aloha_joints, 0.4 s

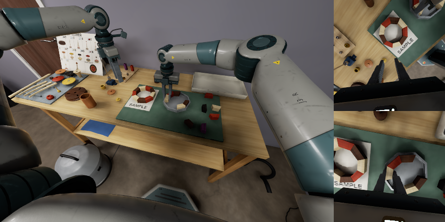R joints 101 -6 -110 65 -71 76 68, 650 125 47, 0 -1 -100, -1 -100 1, 23. L joints 119 54 -114 95 -73 89 -3, 609 390 175, -1 0 -100, -65 -76 1, 39. Torso joints 647. Camera 132 18 519, 64 13 -75, 21 -98 0
[2.071, 0.939, -1.982, 1.652, -1.279, 1.554, -0.054, 0.30, 1.758, -0.102, -1.920, 1.137, -1.242, 1.330, 1.179, 0.18, 0.647]

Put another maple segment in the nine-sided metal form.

[2.072, 0.939, -1.982, 1.652, -1.279, 1.554, -0.053, 0.30, 1.755, -0.100, -1.917, 1.138, -1.241, 1.324, 1.177, 0.30, 0.647]
